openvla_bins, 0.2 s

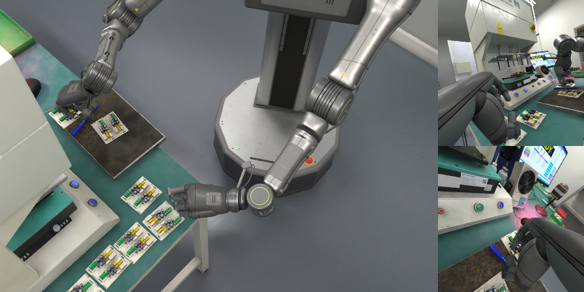R -447 -90 1518, -1 51 86, -97 -22 12, 9, tips 21 37 128, 21 75 130, 7 52 89, -12 48 79, -25 46 71. L -118 132 1339, -66 8 74, 75 9 66, 14, tips 20 -33 128, 21 -79 129, 7 -52 89, -12 -48 79, -26 -47 71. Camera 1329, 1 -50 -86

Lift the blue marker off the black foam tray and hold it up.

130 134 140 129 127 128 19 128 128 128 128 128 128 128 128 128 128 128 128 128 128 128 128 128 128 128 128 128 32 128 128 128 128 128 128 128 128 128 128 128 128 128 128 128
